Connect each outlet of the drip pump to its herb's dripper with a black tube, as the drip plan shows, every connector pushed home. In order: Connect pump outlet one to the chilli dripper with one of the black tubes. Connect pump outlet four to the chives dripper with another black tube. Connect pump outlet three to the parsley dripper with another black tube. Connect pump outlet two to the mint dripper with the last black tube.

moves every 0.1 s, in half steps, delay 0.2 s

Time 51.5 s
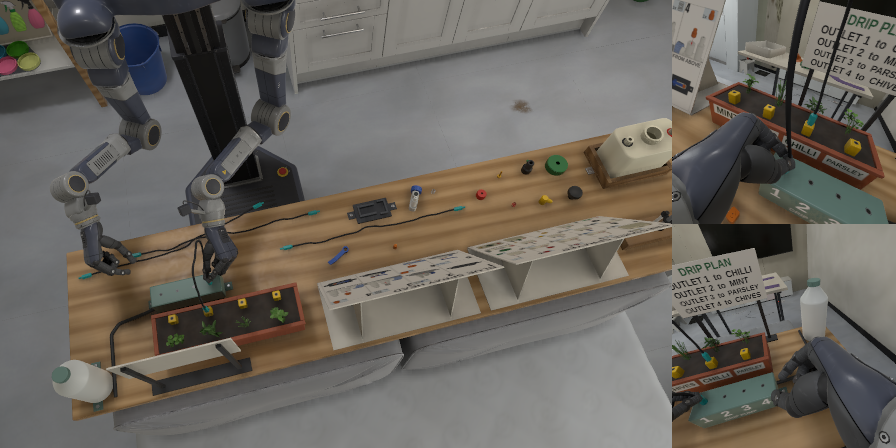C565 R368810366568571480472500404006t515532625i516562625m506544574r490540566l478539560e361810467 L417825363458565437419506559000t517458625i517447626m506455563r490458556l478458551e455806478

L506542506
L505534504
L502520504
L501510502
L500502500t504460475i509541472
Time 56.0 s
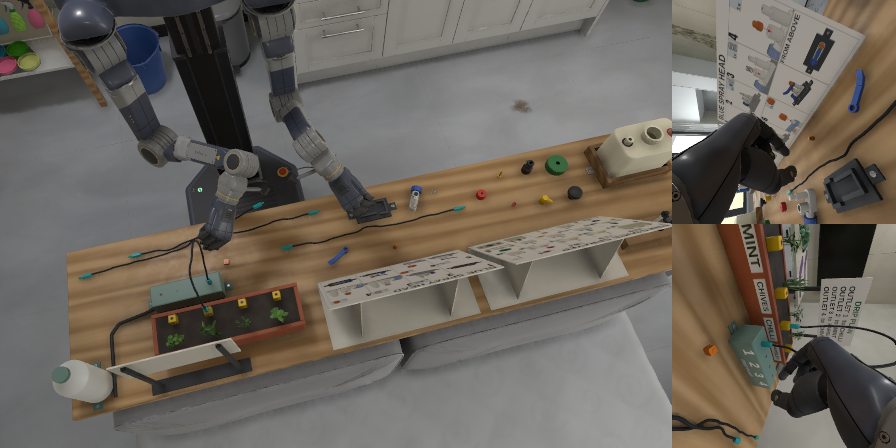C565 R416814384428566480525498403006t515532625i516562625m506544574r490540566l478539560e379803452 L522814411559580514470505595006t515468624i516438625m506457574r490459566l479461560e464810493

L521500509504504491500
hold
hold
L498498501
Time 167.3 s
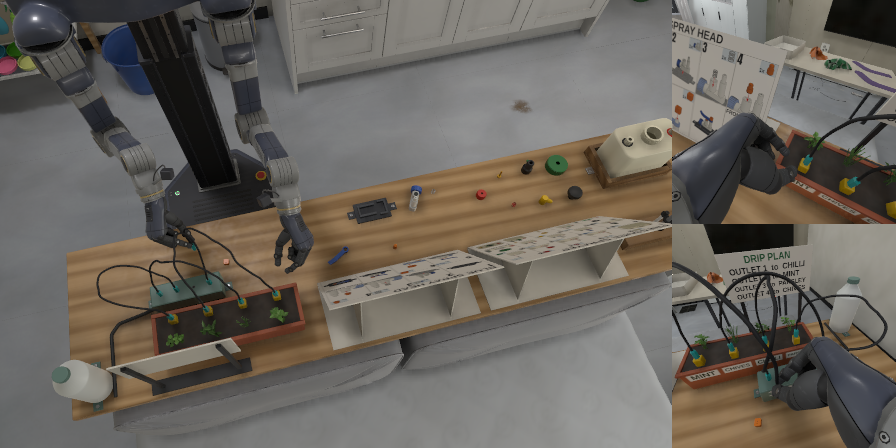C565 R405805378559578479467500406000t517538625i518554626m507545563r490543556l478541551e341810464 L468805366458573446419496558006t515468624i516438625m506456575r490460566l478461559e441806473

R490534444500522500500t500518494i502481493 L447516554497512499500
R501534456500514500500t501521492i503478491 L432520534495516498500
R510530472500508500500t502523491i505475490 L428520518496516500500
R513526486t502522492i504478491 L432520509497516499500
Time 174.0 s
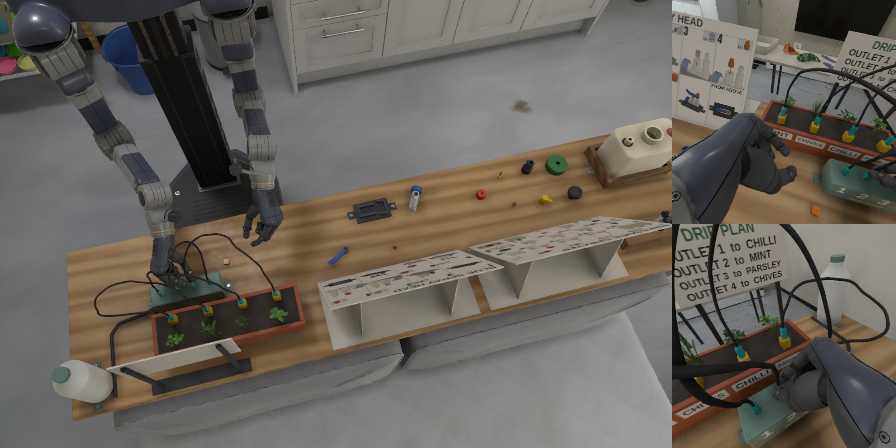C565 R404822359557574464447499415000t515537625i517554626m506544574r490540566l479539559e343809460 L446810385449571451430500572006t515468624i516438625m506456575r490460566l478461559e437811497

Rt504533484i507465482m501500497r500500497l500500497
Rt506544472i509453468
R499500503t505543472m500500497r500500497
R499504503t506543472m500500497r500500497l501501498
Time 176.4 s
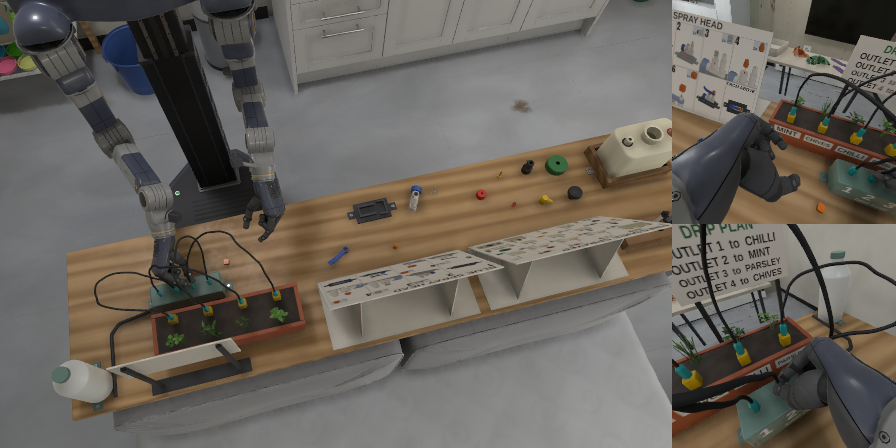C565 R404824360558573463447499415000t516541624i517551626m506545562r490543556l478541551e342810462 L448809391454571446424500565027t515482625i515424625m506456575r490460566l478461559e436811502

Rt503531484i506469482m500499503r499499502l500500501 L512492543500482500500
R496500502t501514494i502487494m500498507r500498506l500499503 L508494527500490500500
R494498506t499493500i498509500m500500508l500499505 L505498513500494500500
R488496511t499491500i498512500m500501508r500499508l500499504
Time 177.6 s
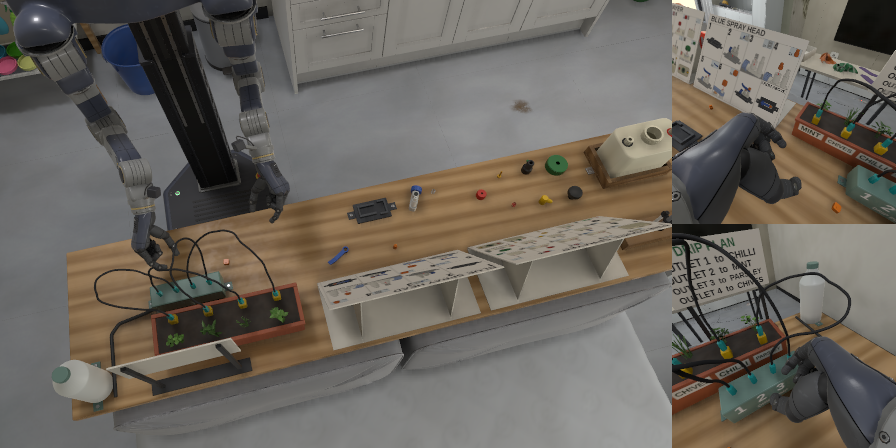C565 R389816376558573464447500415021t515524624i514575624m507544575r490540566l478540558e334811475 L452807402464570439414501551030t515484624i515423625m506456575r490460566l478461559e435808516

R442476547496498497500
R449476544
R460482535499500498500
R472488524e480488527
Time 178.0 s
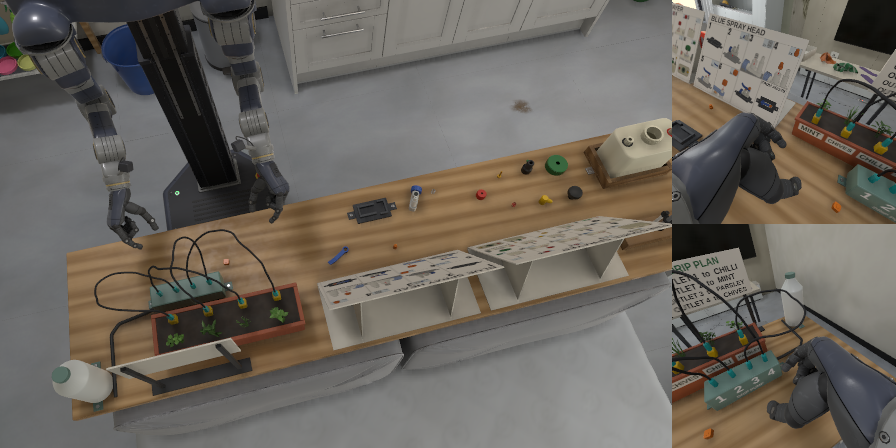C565 R375810387559572463448499415029t515516624i515578626m507543574r490540566l479539559e325808491 L453808402464571439414500551030t515484624i515423625m506456575r490460566l478461559e434809515

R486494512499500498500
hold
hold
hold
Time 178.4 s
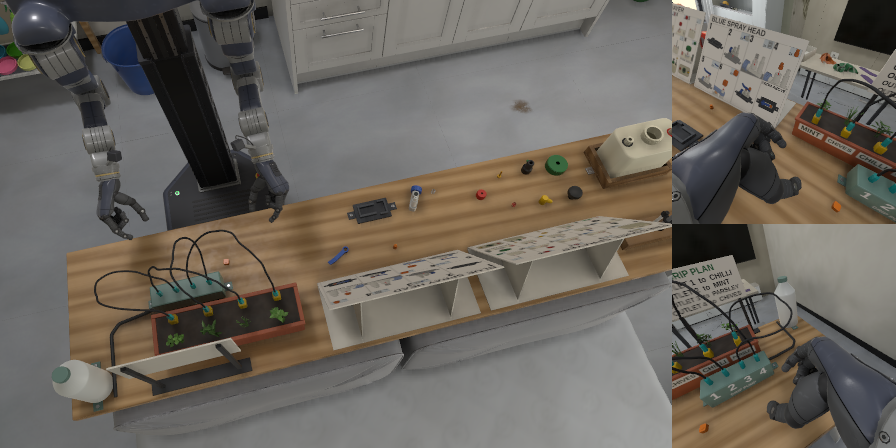C565 R370807392560571463448500415029t515516624i515577626m507543574r490540566l479539559e321805498 L453807402464571439414500551030t515484624i515423625m506456575r490460566l478461559e434809516

hold
hold
hold
hold
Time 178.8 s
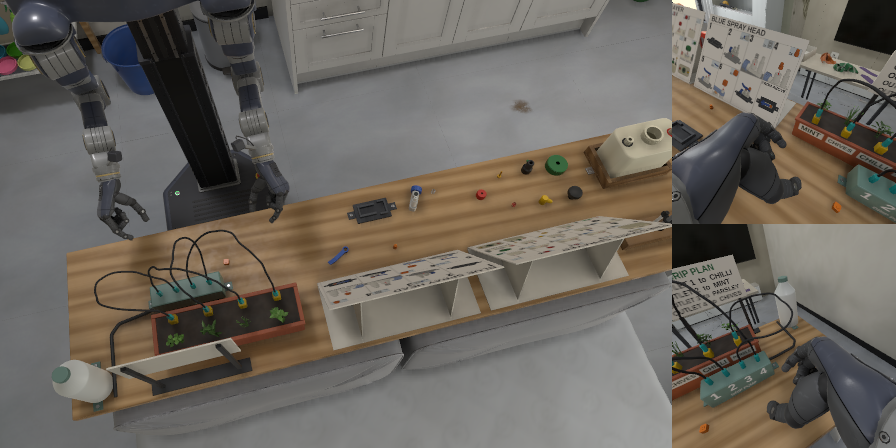C565 R370807392560571463448500415029t515516624i515577626m507543574r490540566l479539559e321805498 L453808402464571439414500551030t515484624i515423625m506456575r490460566l478461559e434809515

hold
hold
hold
hold
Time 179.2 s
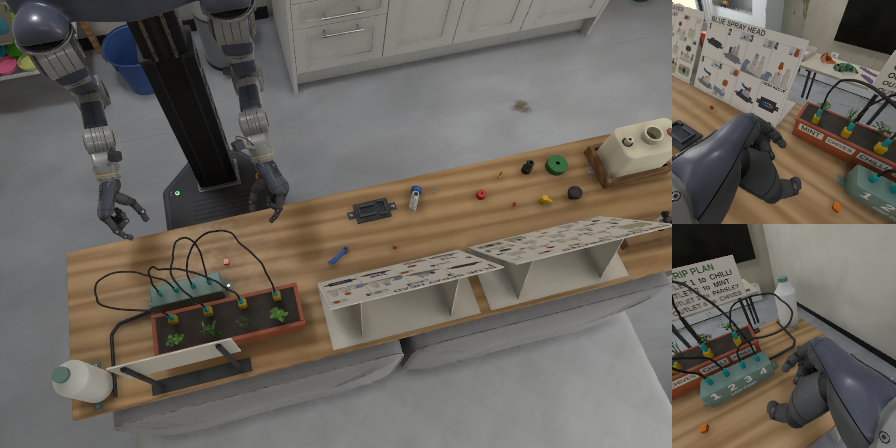C565 R370807392560571463448500415029t515516624i515577626m507543574r490540566l479539559e321805498 L453808402464571439414500551030t515484624i515423625m506456575r490460566l478461559e434809515

done
